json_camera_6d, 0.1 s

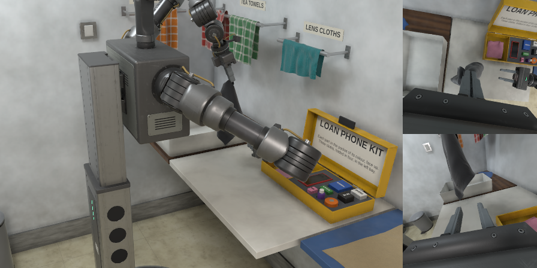R 206 38 1679, -37 -17 91, 93 -14 35, 35. L 121 -223 1755, 35 80 49, 36 37 -86, 2. Base. Camera 1648, 1 -92 -39
{"right": {"position": [0.206, 0.038, 1.679], "rotation": [-0.069, -0.975, -0.212, 0.927, -0.142, 0.348], "gripper": 0.035}, "left": {"position": [0.121, -0.223, 1.755], "rotation": [0.868, -0.472, 0.155, 0.357, 0.375, -0.856], "gripper": 0.002}, "base": [0.000, 0.000, 0.000]}

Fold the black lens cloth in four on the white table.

{"right": {"position": [0.209, 0.034, 1.681], "rotation": [-0.063, -0.970, -0.233, 0.916, -0.149, 0.372], "gripper": 0.035}, "left": {"position": [0.119, -0.224, 1.754], "rotation": [0.905, -0.424, 0.044, 0.224, 0.385, -0.895], "gripper": 0.005}, "base": [0.000, 0.000, 0.000]}
